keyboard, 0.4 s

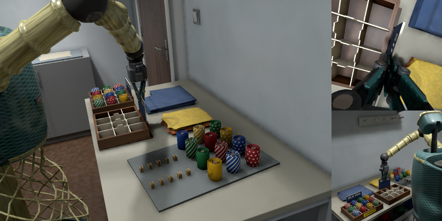R -164 476 1249, -2 100 6, 96 0 29, 2. Base. Camera 630, -4 41 91, 100 9 0

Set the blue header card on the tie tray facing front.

> f8 k1 x2
